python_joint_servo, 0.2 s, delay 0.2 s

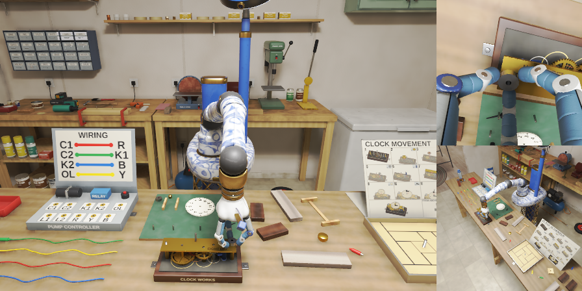R joints -18 60 -24 51 22 72 105, 679 88 100, 1 0 -100, -28 -96 0, 25, tips 0 -21 146, 18 10 146, -16 9 146. Torso joints 580. Base. Camera 1315 72 651, -93 -3 -38, -3 100 0
arm.servo_j([-0.317, 1.053, -0.424, 0.890, 0.383, 1.253, 1.826])
arm.gripper.move(0.025)
arm.move_thumb(0.000, -0.021, 0.146)
arm.move_index(0.018, 0.010, 0.146)
arm.move_middle(-0.016, 0.009, 0.146)
torso.move(0.580)
base.move(0.000, 0.000, 0.000)

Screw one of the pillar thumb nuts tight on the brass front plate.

arm.servo_j([-0.239, 1.046, -0.251, 0.864, 0.233, 1.245, 0.973])
arm.gripper.move(0.027)
arm.move_index(0.019, 0.010, 0.146)
arm.move_middle(-0.019, 0.011, 0.146)
